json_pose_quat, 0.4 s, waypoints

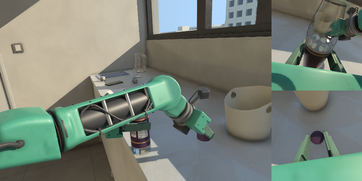R 786 -207 70, 70 -5 -71, -8 -100 0, 39. L 659 -69 108, 92 -34 -17, -35 -94 0, 59. Base. Camera 318 -510 380, 56 78 -28, 80 -60 -8
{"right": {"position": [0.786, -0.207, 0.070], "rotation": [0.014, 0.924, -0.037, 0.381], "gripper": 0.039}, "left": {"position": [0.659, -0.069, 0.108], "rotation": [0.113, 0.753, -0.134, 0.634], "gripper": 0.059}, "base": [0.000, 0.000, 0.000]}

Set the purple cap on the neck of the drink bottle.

{"right": {"position": [0.680, -0.185, 0.188], "rotation": [-0.017, 0.925, 0.042, 0.377], "gripper": 0.028}, "left": {"position": [0.658, -0.069, 0.108], "rotation": [0.113, 0.754, -0.134, 0.633], "gripper": 0.052}}
